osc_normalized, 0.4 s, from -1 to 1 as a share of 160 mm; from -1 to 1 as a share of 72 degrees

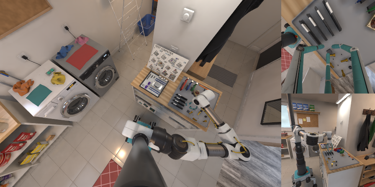R 441 -366 101, 1 -1 -100, 23 -97 1, 31, tips 0 -22 200, 18 11 199, -19 11 199. Base. Camera 35 10 1061, 34 14 -93, 37 -93 -1

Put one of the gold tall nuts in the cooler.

[-0.234, -0.645, -0.007, 0.002, -0.002, -0.126, 0.64, 0.000, 0.000, 0.000, 0.000, 0.000, 0.000, 0.000, 0.000, 0.000, 0.000, 0.000, 0.000]
